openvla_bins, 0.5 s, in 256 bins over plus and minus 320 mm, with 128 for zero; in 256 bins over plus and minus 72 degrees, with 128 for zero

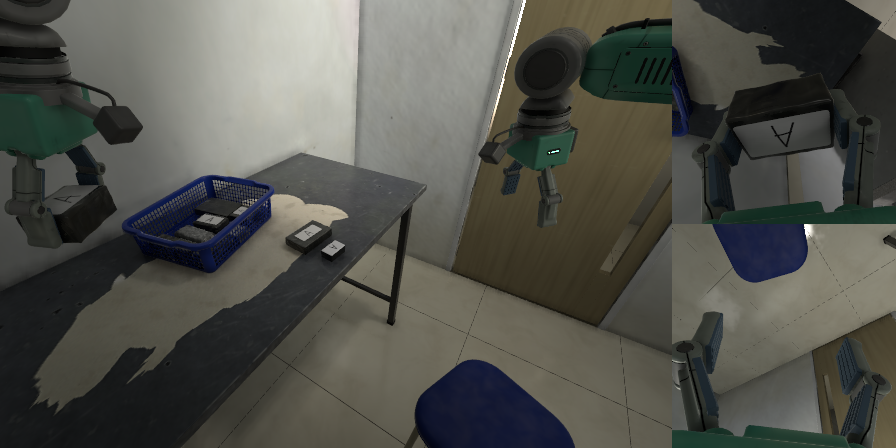R 319 -32 522, 18 81 55, -8 -55 83, 92. L -284 -9 335, -17 82 54, 3 55 -83, 68. Base. Head -12 33. Camera 506, 0 -84 -55

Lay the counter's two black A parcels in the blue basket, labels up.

128 128 128 128 128 128 202 128 128 128 128 128 128 127 137 136 110 128 128
